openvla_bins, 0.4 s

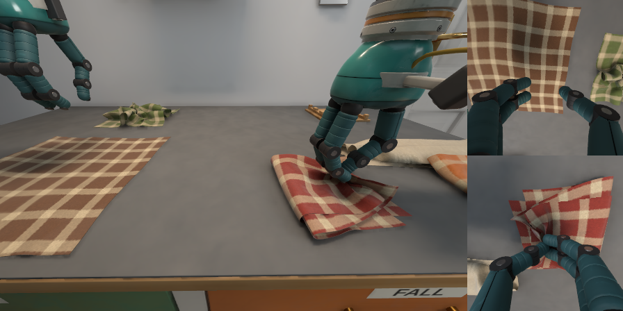R 153 18 232, 0 86 51, -100 5 -8, 0, tips 0 -3 141, 12 5 144, -12 6 144. L -279 -102 283, -1 86 50, -1 -50 86, 40, tips 0 29 145, 12 -28 147, -12 -28 147. Base. Head 0 30. Camera 336, 0 -87 -50

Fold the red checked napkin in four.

133 125 127 126 118 145 0 128 128 128 128 128 128 128 128 128 128 128 128 128 128 128 81 128 128 128 128 128 128 128 128 128 128 128 128 128 128
